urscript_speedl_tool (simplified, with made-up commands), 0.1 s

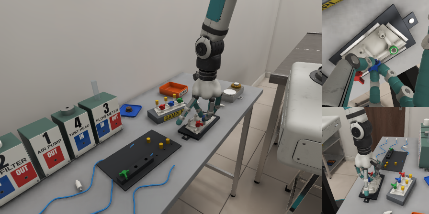R 144 401 641, 0 100 0, 76 0 -66, 9, tips 0 -15 146, 113 -37 129, 8 8 148, -8 8 148, -113 -37 129. Camera 452, -2 49 87, 100 5 0

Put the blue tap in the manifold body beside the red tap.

speedl(in_tool([0.000, 0.000, 0.000, 0.00, 0.00, 0.00]), a=5)
rq_move(232)
set_thumb([0.000, -0.115, 0.023])
set_index([0.000, 0.000, 0.000])
set_middle([0.105, 0.092, 0.048])
set_ring([-0.105, 0.096, 0.047])
set_little([0.000, 0.000, 0.000])
